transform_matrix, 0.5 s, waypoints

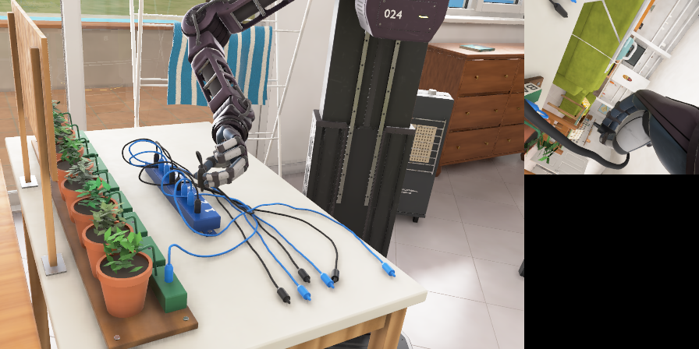R 470 -367 200, 76 -62 -21, 64 76 6, 8, tips 12 29 104, 20 50 105, 6 50 105, -9 36 47, -18 35 42. Base. Camera 1209 -298 536, -92 3 -40, -1 100 9
matrix: -0.123 0.642 0.756 0.470 0.182 0.764 -0.619 -0.367 -0.976 0.062 -0.210 0.200; gripper: 0.008; thumb: 0.012 0.029 0.104; index: 0.020 0.050 0.105; middle: 0.006 0.050 0.105; ring: -0.009 0.036 0.047; little: -0.018 0.035 0.042
base: 0.000 0.000 0.000

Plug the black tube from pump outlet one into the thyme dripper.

matrix: -0.097 0.657 0.748 0.455 0.157 0.752 -0.640 -0.427 -0.983 0.056 -0.176 0.181; gripper: 0.000; thumb: 0.014 0.048 0.097; index: 0.019 0.041 0.102; middle: 0.004 0.040 0.100
